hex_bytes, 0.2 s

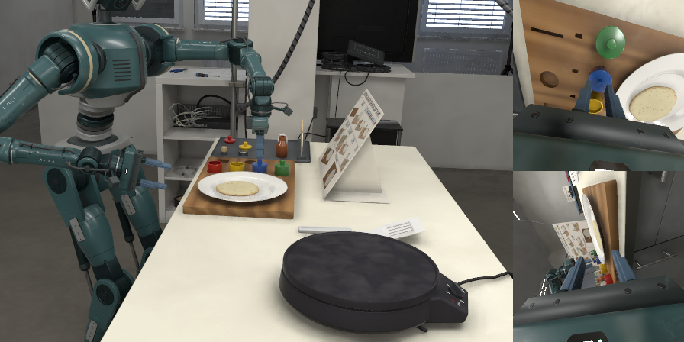R -246 511 1529, 96 24 13, -23 97 -3, 50. L 25 491 1734, 0 100 0, -8 0 -100, 24. Base. Camera 1432, 1 30 95, 100 -3 0

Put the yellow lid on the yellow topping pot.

8008008008008008008BD7BE6E16E2800800800C80800800800
